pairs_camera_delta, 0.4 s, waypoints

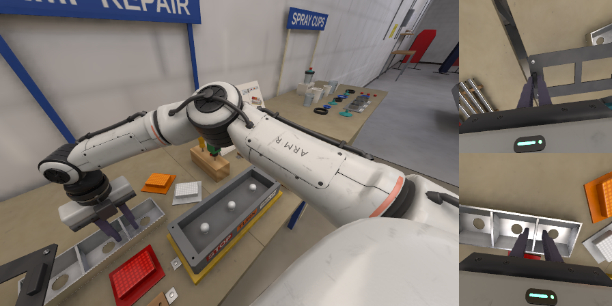R -304 226 449, 0 80 61, 67 -45 59, 35. L -607 309 105, 0 80 61, 85 -32 42, 11. Base. Camera 474, 0 -80 -61

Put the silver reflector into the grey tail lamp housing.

R: position x=+0 y=+0 z=+0 rotation rx=+0.1 ry=+0.0 rz=+0.0 grip=-35 | L: position x=+0 y=-1 z=+0 rotation rx=+0.2 ry=+0.2 rz=-0.2 grip=-11 | base forward=+0 left=+0 turn_left=+0.0
